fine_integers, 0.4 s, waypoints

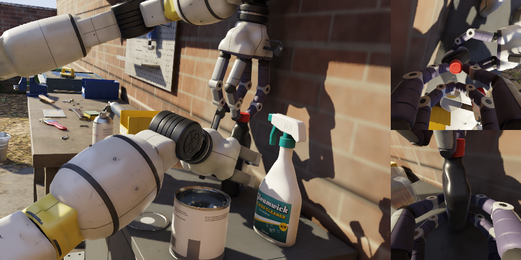R 841 323 78, 35 85 -40, 93 -38 0, 51, tips 30 -41 233, 29 36 232, -29 38 233, -29 -35 232. L 824 361 234, -7 4 -100, -57 -82 0, 32, tips 29 29 234, 29 -29 234, -29 -10 228, -29 10 228. Camera 872 -703 390, -14 97 -21, 98 16 10
84083,32271,7825,-18435,-12355,-11974,5077,2961,-4075,23312,2948,3561,23237,-2948,3833,23267,-2948,-3529,23222,82365,36102,23427,-29741,9380,1250,3207,2908,2860,23386,2948,-2907,23427,-2948,-974,22769,-2948,1003,22777

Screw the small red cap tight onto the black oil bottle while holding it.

84056,32309,7864,-18417,-12440,-11909,3628,2948,-1927,22635,2948,928,22406,-2948,920,22352,-2948,-760,22261,84103,37031,23313,-23974,19447,962,1785,2942,240,22305,2748,826,21912,-2948,725,21972,-2948,-702,21980
